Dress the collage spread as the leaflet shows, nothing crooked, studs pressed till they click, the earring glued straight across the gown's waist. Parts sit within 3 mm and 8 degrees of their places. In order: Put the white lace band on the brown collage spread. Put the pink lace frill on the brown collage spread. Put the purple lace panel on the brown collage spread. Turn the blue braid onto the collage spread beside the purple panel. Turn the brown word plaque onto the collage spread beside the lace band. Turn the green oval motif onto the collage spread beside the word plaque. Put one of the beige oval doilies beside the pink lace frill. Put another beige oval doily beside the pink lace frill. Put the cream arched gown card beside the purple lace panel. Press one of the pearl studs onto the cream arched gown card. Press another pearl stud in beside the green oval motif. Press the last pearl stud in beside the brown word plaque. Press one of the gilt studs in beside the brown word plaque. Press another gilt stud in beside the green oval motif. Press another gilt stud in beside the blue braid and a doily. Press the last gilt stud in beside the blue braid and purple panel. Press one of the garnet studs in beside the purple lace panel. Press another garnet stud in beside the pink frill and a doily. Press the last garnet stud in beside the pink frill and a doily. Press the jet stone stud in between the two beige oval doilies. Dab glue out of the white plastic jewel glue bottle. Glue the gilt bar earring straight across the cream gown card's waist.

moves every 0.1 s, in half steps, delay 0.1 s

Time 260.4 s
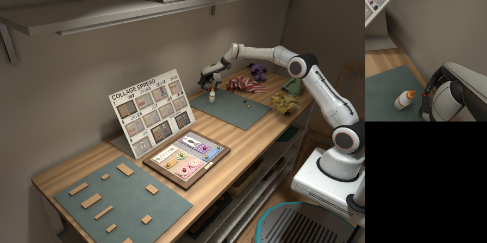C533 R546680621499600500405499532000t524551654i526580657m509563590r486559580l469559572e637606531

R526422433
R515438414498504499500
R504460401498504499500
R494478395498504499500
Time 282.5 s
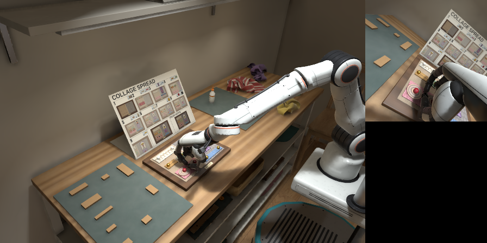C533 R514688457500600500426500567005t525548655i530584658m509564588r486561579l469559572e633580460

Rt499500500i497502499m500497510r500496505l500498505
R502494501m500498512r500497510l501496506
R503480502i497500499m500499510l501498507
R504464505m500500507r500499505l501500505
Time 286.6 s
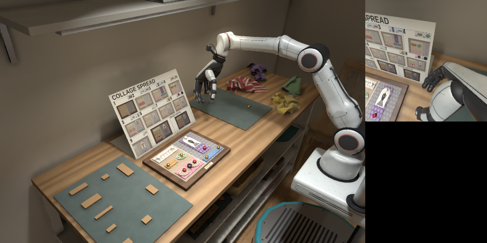C533 R536658553504574433435553555055t522528677i533605678m509605678r486557593l470555585e635589509

R534486603488506533500i500501500
R534490600491508535500
R535494598493510536500
R534502593497510537500
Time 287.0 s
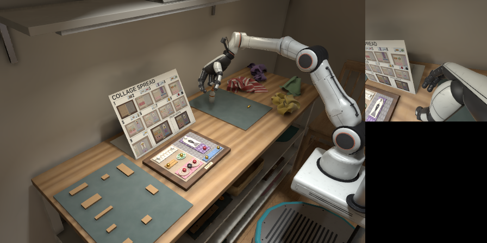C533 R542654575484567427426541553056t522528677i533605678m509606678r486557593l469555585e640594521

R532510589500510536500
R530516581503512536500
R531520576505514535500
R528522570506514533500
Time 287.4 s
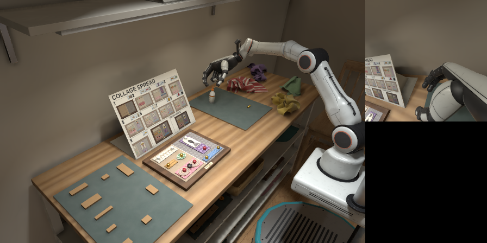C533 R547656594462560429421520558056t522528677i533605678m509606678r486557593l469555585e646599531

R525526560505514528500
R517522543505512521500
R511516529504508515500
R504506512
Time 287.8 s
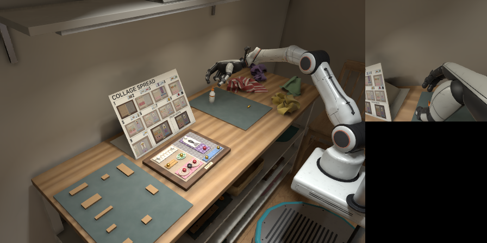C533 R551660607446554435424502565056t522528677i533605678m509606678r486557593l469555585e651603537

hold
R499498494500502500500
hold
hold
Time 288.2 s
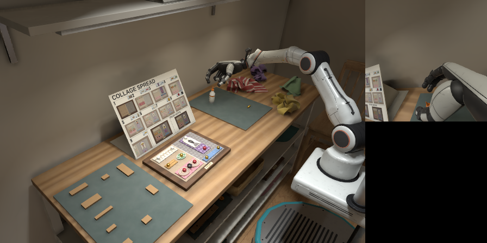C533 R551661608444553436425500566056t522528677i533605678m509606678r486557593l469555585e651604537

hold
hold
R499498497
R499498494
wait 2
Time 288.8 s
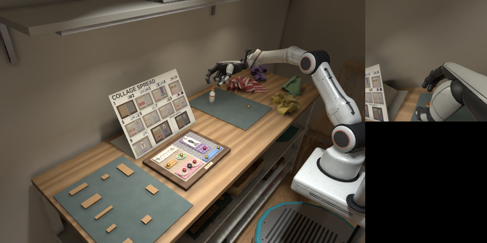C533 R551661608444553436425500566056t522528677i533605678m509606678r486557593l469555585e651603537

hold
R501516498
R501536498
R498556499
